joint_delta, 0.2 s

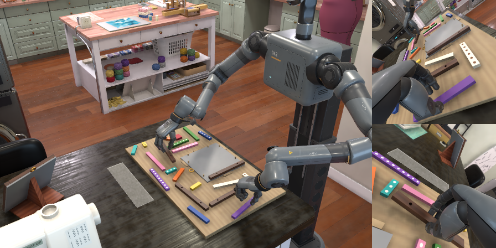R joints 20 43 -43 102 13 -62 57, 599 -205 61, 4 -1 -100, 100 -6 4, 13, tips 17 32 123, 25 61 124, 6 61 124, -13 40 61. L joints 11 67 -31 111 91 -53 -50, 472 246 56, 1 -4 -100, -30 95 -4, 24, tips 17 -26 123, 25 -67 125, 6 -67 125, -13 -40 66. Torso joints 844. Base. Camera 1131 1016 997, -40 -76 -52, -88 48 -2

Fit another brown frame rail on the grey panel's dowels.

R452519483589460471531487t501509497i500495499m500496498r500500498 L500500500500500501500501t500499500i500500500m500500501r500500500 B500500500
